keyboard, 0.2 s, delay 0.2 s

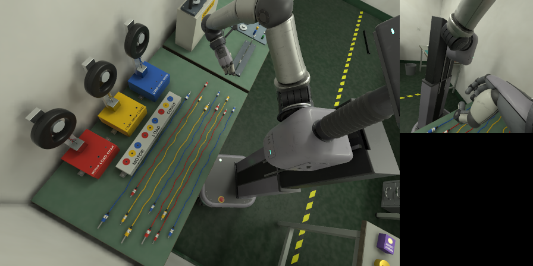R 250 627 530, 60 79 -15, 7 -23 -97, 11, tips 14 23 91, 14 57 92, 5 36 62, -8 34 55. Base. Camera 891, 16 92 36, 99 -17 0

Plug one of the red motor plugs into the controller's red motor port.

> a17 f33 w14 i3 q7 j3
